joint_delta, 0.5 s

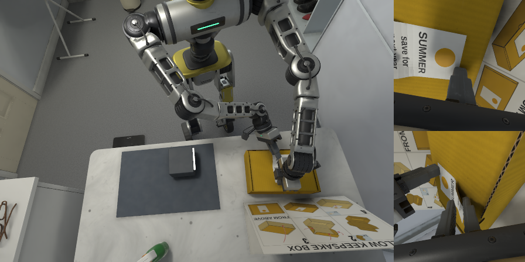R joints 69 -13 -117 66 12 -65 18, 517 152 103, 83 17 -52, -51 -11 -85, 13. L joints 78 6 -104 33 95 -64 -81, 621 120 98, 13 -5 -99, 94 -31 14, 0. Torso joints 447. Base. Camera 656 -167 910, -40 4 -91, 29 95 -8

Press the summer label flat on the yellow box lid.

R523574509638508446502501 L496498500493501500496500 B500500500
